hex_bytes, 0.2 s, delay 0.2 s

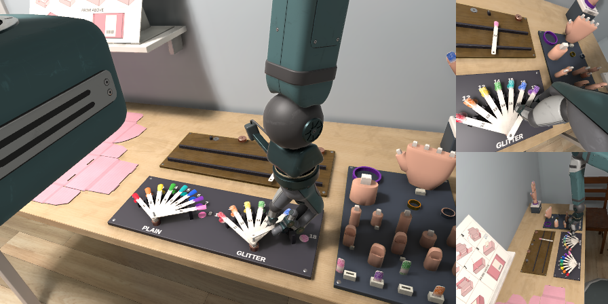R 49 433 372, -50 85 -13, 81 52 27, 0, tips 43 47 119, 20 45 120, 5 40 63. Base. Camera 1273, -5 56 83, 100 9 0

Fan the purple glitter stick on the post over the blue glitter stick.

7F781381F7FD833855FFF800800800800800800800800800800800800
